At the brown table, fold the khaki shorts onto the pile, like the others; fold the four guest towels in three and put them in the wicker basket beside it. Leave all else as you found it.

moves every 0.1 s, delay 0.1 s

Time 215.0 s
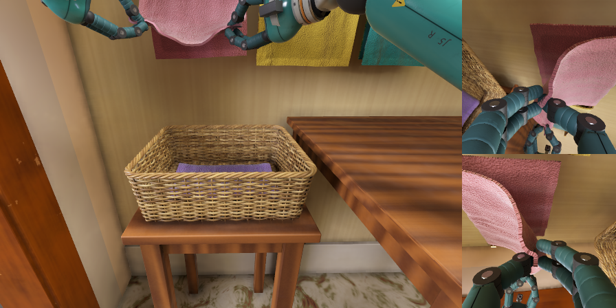C524 R503486372433514573513599493000t500493645i512505647m488505647e585516281 L454485372559533574514406530000t500507646i512497648m488497647e375459270 E500524

R500488498492500501500 L500489499491497500500
R500491499493500501500 L500490499492498500500
R500492499495501501500 L501492499493498500500
R500494499496501501500 L501494499495498500500
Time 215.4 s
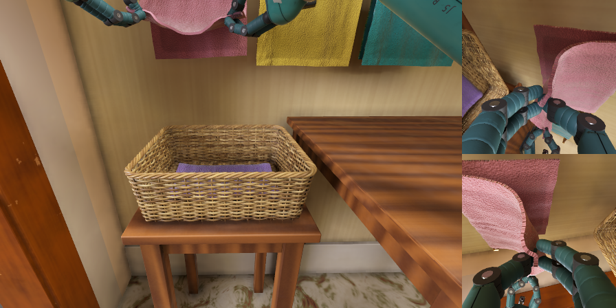C524 R503481372433521571511598481000t500493645i512505647m488505647e584512284 L454481372556542571513411543000t500507645i512497648m488497647e376455271 E500524

L500497499
hold
hold
hold
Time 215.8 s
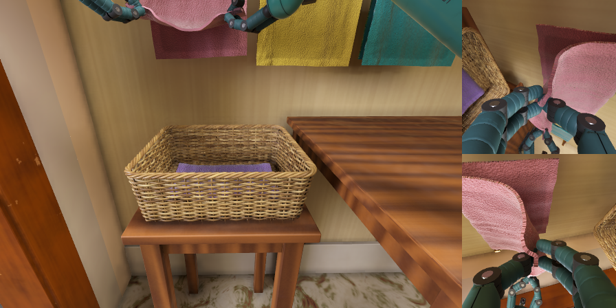C524 R503480371433522571510597479000t500493645i512505647m488505647e583511285 L454480371555544571512412546000t500507645i512497648m488497647e376454271 E500524

hold
R500495500 L500495500500500499500
R500489500500500501500 L500489500500500498500
R500484500500500502500 L500484500500500498500
R500483499500501502500 L500483499500500497500
R500481499500501502500 L499481499500500496500
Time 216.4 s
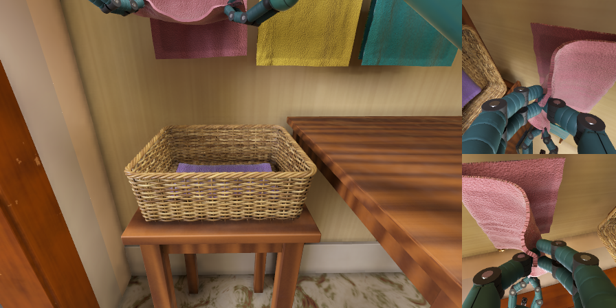C524 R503476371433521571508597479000t500493645i512505647m488505647e583509286 L455476371556543571510412546000t500507645i512497648m488497647e376453271 E500524

R500479499500501503500 L499479500500500496500
R500476500501500503500 L500477500501500497500
R500475499501500503500 L500476499501500497500
R500475499501501503500 L500475499501500496500
